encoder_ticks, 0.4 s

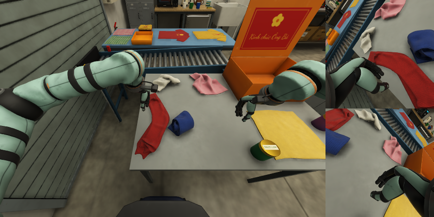R joints 122 97 -111 123 -112 71 -150, 467 -316 119, -31 0 -95, 95 0 -31, 20, tips 13 23 105, 18 56 105, 4 56 105. L joints 90 49 -59 105 110 -113 100, 517 77 121, -33 6 -94, -93 16 34, 20, tips 13 -23 105, 17 -56 105, 4 -56 105. Torso joints 150. Base. Head 0 36. Camera 211 -1 475, 64 0 -77, 0 -100 0
3435,3153,785,3443,774,2860,345,20,13,23,105,18,56,105,4,56,105,3073,2603,1381,3248,3302,765,3188,20,13,-23,105,17,-56,105,4,-56,105,150,0,0,2048,2049,2453

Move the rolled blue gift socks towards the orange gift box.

3432,3141,789,3449,769,2853,358,24,13,20,105,18,59,105,4,59,105,3063,2608,1392,3261,3296,773,3167,24,13,-20,105,17,-59,105,4,-59,105,150,0,0,2048,2049,2453
